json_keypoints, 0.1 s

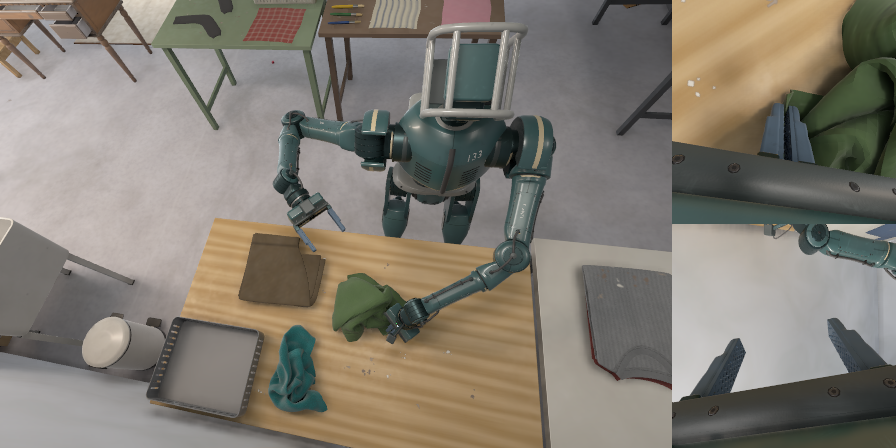R 362 -314 1173, 69 69 -21, -71 71 -3, 90. L 538 -110 819, 18 -31 -93, -73 -68 8, 4. Base. Camera 715 -135 2035, -41 -17 -90, -16 98 -11
{"right": {"points": [279.2, -396.5, 1198.6, 401.2, -352.6, 1174.5, 323.6, -275.3, 1171.8]}, "left": {"points": [516.2, -72.7, 931.4, 529.4, -117.8, 820.4, 546.7, -101.7, 818.4]}, "base": [0.0, 0.0, 0.000]}

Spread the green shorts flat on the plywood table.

{"right": {"points": [279.8, -396.4, 1198.4, 401.8, -352.6, 1174.2, 324.2, -275.2, 1171.5]}, "left": {"points": [521.7, -57.2, 935.9, 534.8, -101.5, 824.6, 552.0, -85.4, 822.7]}}
